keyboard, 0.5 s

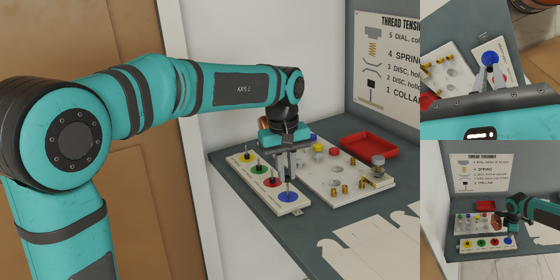R 113 522 847, 0 100 0, -98 0 -18, 15. Camera 600, -6 43 90, 99 14 0

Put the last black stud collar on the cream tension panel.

> f4 x6
